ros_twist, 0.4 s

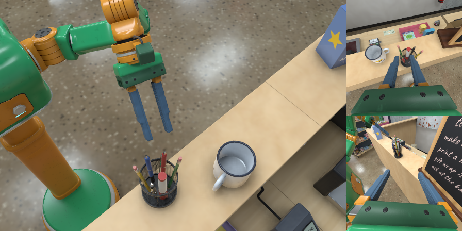R 323 -207 206, 48 77 -42, 79 -59 -18, 80. L 450 208 203, 65 -22 -73, -23 -97 8, 30. Camera 679 31 753, -37 35 -86, 66 75 2

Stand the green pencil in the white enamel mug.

right_twist: {linear: {x: 0.000, y: -0.001, z: 0.000}, angular: {x: 0.00, y: 0.00, z: 0.00}}
right_gripper: {position: 0.080}
left_twist: {linear: {x: 0.075, y: 0.002, z: 0.002}, angular: {x: -0.04, y: 0.24, z: 0.56}}
left_gripper: {position: 0.030}
